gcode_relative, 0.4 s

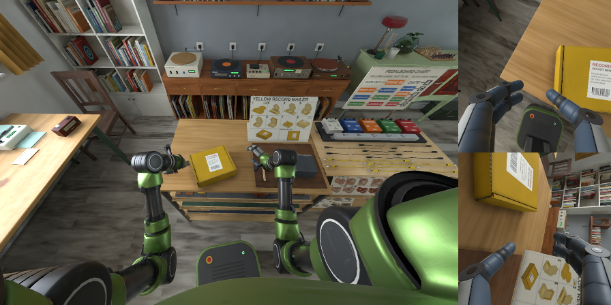R 549 -213 163, 79 40 -47, 41 22 89, 60, tips 0 -39 146, 12 38 147, -12 38 146. L 516 173 189, 36 16 -92, 21 -97 -8, 36, tips 0 27 146, 12 -26 146, -12 -26 147. Base. Head -10 54. Camera 105 -13 834, 58 -10 -81, -17 -99 0

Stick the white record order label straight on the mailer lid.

T1 G91 G1 X0.0 Y0.0 Z0.0 A0.0 B0.0 C0.0 S59.9
T2 G91 G1 X-1.7 Y6.4 Z1.4 A0.3 B-0.6 C-0.1 S36.2
